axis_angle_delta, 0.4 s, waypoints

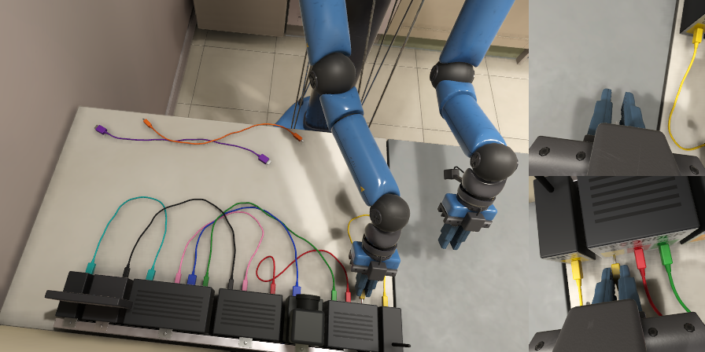R 727 29 41, 56 1 -83, 1 -100 0, 10. L 605 214 90, 50 1 -87, 2 -100 0, 16. Base. Camera 851 -216 888, -41 -2 -91, -11 99 3

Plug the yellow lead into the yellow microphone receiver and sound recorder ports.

right position: 1.6 0.0 -0.1; rotation: 0.22 0.96 0.17 0.1; gripper: 0.0
left position: 0.0 0.0 0.0; rotation: 0.39 0.41 0.83 0.1
base: 0.0 0.0 0.0
